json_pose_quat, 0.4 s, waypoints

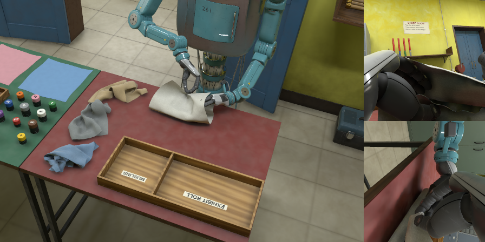R 392 -39 821, 70 -4 -72, 6 100 0, 0, tips 15 44 122, 20 57 125, 4 52 122. L 474 32 814, 44 -77 -46, -70 4 -72, 27, tips 15 -26 124, 21 -68 125, 5 -69 125. Base. Camera 1761 282 2025, -69 -17 -70, -29 95 6
{"right": {"position": [0.392, -0.039, 0.821], "rotation": [0.377, 0.027, 0.926, -0.012], "gripper": 0.000, "thumb": [0.015, 0.044, 0.122], "index": [0.020, 0.057, 0.125], "middle": [0.004, 0.052, 0.122]}, "left": {"position": [0.474, 0.032, 0.814], "rotation": [0.030, 0.462, -0.719, 0.519], "gripper": 0.027, "thumb": [0.015, -0.026, 0.124], "index": [0.021, -0.068, 0.125], "middle": [0.005, -0.069, 0.125]}, "base": [0.000, 0.000, 0.000]}

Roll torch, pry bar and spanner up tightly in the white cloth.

{"right": {"position": [0.389, -0.039, 0.798], "rotation": [0.379, 0.027, 0.925, -0.013], "thumb": [0.017, 0.056, 0.116], "index": [0.020, 0.044, 0.120]}, "left": {"position": [0.475, 0.042, 0.813], "gripper": 0.028, "index": [0.021, -0.067, 0.125], "middle": [0.004, -0.068, 0.125]}}
